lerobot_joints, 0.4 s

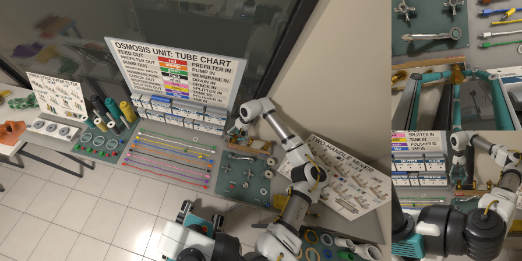R joints 93 24 -84 71 -93 93 168, 638 -42 86, 4 3 -100, 51 86 5, 31, tips 0 -22 198, 19 11 199, -19 12 199. Torso joints 307. Base. Camera 103 19 970, 47 19 -86, 36 -93 0
{"j1.pos": 93.3, "j2.pos": 24.2, "j3.pos": -83.8, "j4.pos": 71.3, "j5.pos": -93.2, "j6.pos": 92.5, "j7.pos": 167.6, "grip.pos": 18, "thumb_x.pos": 0.0, "thumb_y.pos": -21.6, "thumb_z.pos": 198.4, "index_x.pos": 19.0, "index_y.pos": 11.1, "index_z.pos": 199.1, "middle_x.pos": -18.7, "middle_y.pos": 11.6, "middle_z.pos": 199.2, "t1.pos": 306.9, "forward.pos": 0.0, "left.pos": 0.0, "turn_left.pos": 0.0}

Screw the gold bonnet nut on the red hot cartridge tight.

{"j1.pos": 93.4, "j2.pos": 24.5, "j3.pos": -83.6, "j4.pos": 71.5, "j5.pos": -93.2, "j6.pos": 92.3, "j7.pos": 165.2, "grip.pos": 18, "thumb_x.pos": 0.0, "thumb_y.pos": -22.5, "thumb_z.pos": 198.4, "index_x.pos": 20.2, "index_y.pos": 11.2, "index_z.pos": 199.2, "middle_x.pos": -19.8, "middle_y.pos": 11.8, "middle_z.pos": 199.3, "t1.pos": 307.0, "forward.pos": -0.1, "left.pos": 0.1, "turn_left.pos": 0.0}
